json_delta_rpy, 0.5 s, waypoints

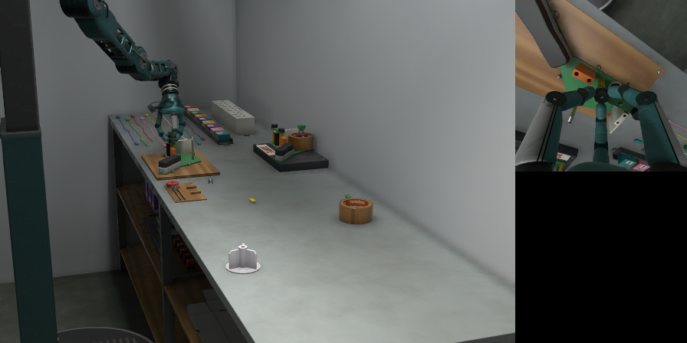R 396 351 898, -1 0 -100, 0 100 0, 24, tips 0 -19 153, 18 11 152, -18 10 153. Base. Camera -117 -2298 1526, 29 92 -27, 95 -30 0

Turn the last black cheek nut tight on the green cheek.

{"arm": {"position": {"x": 0.2, "y": -1.6, "z": 1.2}, "rotation": {"roll": 0.1, "pitch": -0.3, "yaw": 61.0}, "grip": 0.18, "thumb": {"thumb_x": 0.0, "thumb_y": -3.1, "thumb_z": 0.0}, "index": {"index_x": 0.6, "index_y": 0.4, "index_z": 0.3}, "middle": {"middle_x": -1.4, "middle_y": 0.7, "middle_z": -0.6}}}
